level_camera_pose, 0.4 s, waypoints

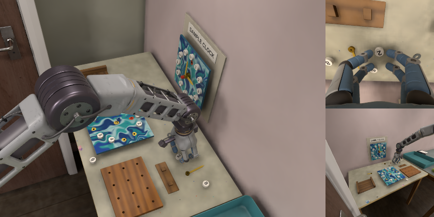R 140 896 626, 11 99 8, -49 -2 87, 29, tips 18 -22 147, 18 23 146, -18 22 147, -18 -22 147. Base. Camera 1723, 5 73 68, 100 -7 0
R535724406511599508451498587029t500500500i500500500m500500500r500500500 B500500500

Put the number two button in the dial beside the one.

R535725406511599508451498587014t500509500i500492500m500492500r500508500
